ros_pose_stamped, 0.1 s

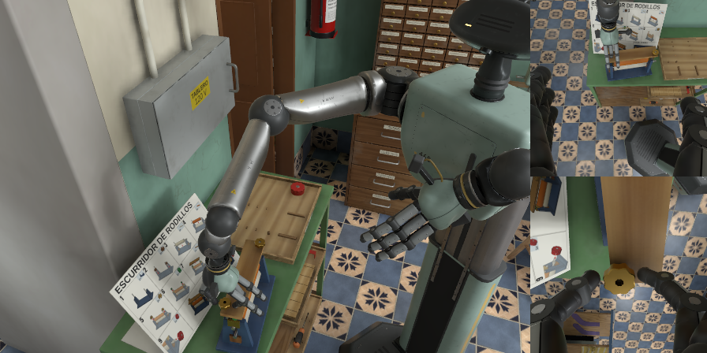R 647 -190 209, -1 1 -100, -72 70 1, 38, tips 0 -29 145, 23 102 129, 0 27 146, -23 103 129. L 415 90 621, 40 -62 -68, -85 -53 -2, 126, tips 0 76 145, 23 -74 147, 0 -74 147, -23 -74 147. Base. Camera 890 467 1195, -39 -67 -63, -85 53 -3
right_pose: {position: {x: 0.6468, y: -0.1896, z: 0.2093}, orientation: {x: 0.389, y: -0.921, z: -0.004, w: 0.001}}
right_gripper: {position: 0.0381}
right_thumb: {thumb_x: 0.0000, thumb_y: -0.0287, thumb_z: 0.1446}
right_index: {index_x: 0.0230, index_y: 0.1021, index_z: 0.1293}
right_middle: {middle_x: 0.0000, middle_y: 0.0271, middle_z: 0.1465}
right_ring: {ring_x: -0.0230, ring_y: 0.1027, ring_z: 0.1291}
left_pose: {position: {x: 0.4146, y: 0.0904, z: 0.6213}, orientation: {x: 0.800, y: -0.446, z: 0.357, w: 0.187}}
left_gripper: {position: 0.1261}
left_thumb: {thumb_x: 0.0000, thumb_y: 0.0758, thumb_z: 0.1449}
left_index: {index_x: 0.0230, index_y: -0.0741, index_z: 0.1465}
left_middle: {middle_x: 0.0000, middle_y: -0.0741, middle_z: 0.1465}
left_ring: {ring_x: -0.0230, ring_y: -0.0741, ring_z: 0.1465}
base: {forward: 0.0000, left: 0.0000, turn_left: 0.000}

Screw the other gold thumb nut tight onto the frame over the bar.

right_pose: {position: {x: 0.6474, y: -0.1894, z: 0.2091}, orientation: {x: 0.587, y: -0.810, z: -0.004, w: 0.001}}
right_gripper: {position: 0.0378}
right_thumb: {thumb_x: 0.0000, thumb_y: -0.0288, thumb_z: 0.1448}
right_index: {index_x: 0.0230, index_y: 0.1027, index_z: 0.1290}
right_middle: {middle_x: 0.0000, middle_y: 0.0264, middle_z: 0.1464}
right_ring: {ring_x: -0.0230, ring_y: 0.1019, ring_z: 0.1296}
left_pose: {position: {x: 0.4146, y: 0.0903, z: 0.6212}, orientation: {x: 0.799, y: -0.446, z: 0.357, w: 0.186}}
base: {forward: -0.0001, left: -0.0001, turn_left: 0.000}
